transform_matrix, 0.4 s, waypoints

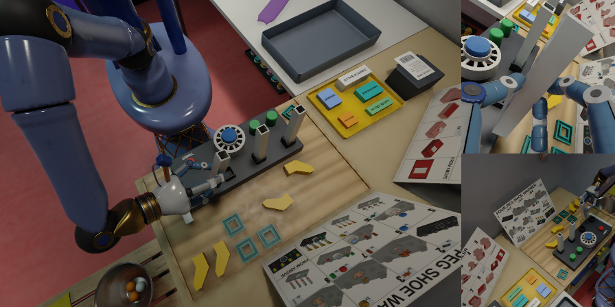R 486 37 219, -9 91 -41, 100 9 -2, 23, tips 0 -25 147, 14 10 145, -13 10 145. Base. Camera 660 16 726, -37 14 -92, 48 88 -6
matrix: -0.015 0.996 -0.091 0.486 0.410 0.089 0.908 0.037 0.912 -0.024 -0.410 0.219; gripper: 0.023; thumb: 0.000 -0.025 0.147; index: 0.014 0.010 0.145; middle: -0.013 0.010 0.145
base: 0.000 0.000 0.000

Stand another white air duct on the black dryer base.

matrix: -0.008 0.995 -0.096 0.453 0.156 0.096 0.983 0.069 0.988 -0.008 -0.156 0.213; gripper: 0.007; thumb: 0.000 -0.011 0.141; index: 0.013 0.002 0.143; middle: -0.014 0.001 0.143
